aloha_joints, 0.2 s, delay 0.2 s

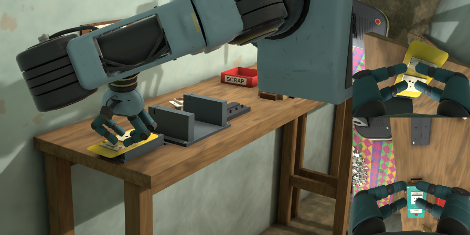R joints 104 91 -104 108 -90 89 -163, 394 -432 144, 0 0 -100, 100 0 0, 14, tips 19 -15 109, 19 15 109, -19 15 109, -19 -15 110. L joints 63 45 -81 115 -115 80 88, 428 130 33, 12 -12 -99, 94 34 7, 12, tips 19 14 108, 19 -14 109, -19 -14 108, -19 14 109. Torso joints 673. Base. Camera -313 898 434, 59 -75 -31, -79 -62 0
[1.107, 0.794, -1.414, 2.001, -2.010, 1.399, 1.538, 0.11, 0.019, 0.014, 0.108, 0.019, -0.014, 0.109, -0.019, -0.014, 0.108, -0.019, 0.014, 0.109, 1.809, 1.595, -1.822, 1.886, -1.569, 1.553, -2.851, 0.12, 0.019, -0.015, 0.109, 0.019, 0.015, 0.109, -0.019, 0.015, 0.109, -0.019, -0.015, 0.110, 0.673, 0.000, 0.000, 0.000]

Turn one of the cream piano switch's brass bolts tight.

[1.038, 0.765, -1.319, 1.954, -2.058, 1.504, 2.533, 0.11, 0.019, 0.014, 0.108, 0.019, -0.014, 0.109, -0.019, -0.013, 0.109, -0.019, 0.014, 0.108, 1.809, 1.595, -1.821, 1.887, -1.569, 1.554, -2.850, 0.12, 0.019, -0.015, 0.109, 0.019, 0.015, 0.109, -0.019, 0.016, 0.109, -0.019, -0.015, 0.110, 0.673, 0.000, 0.000, 0.000]
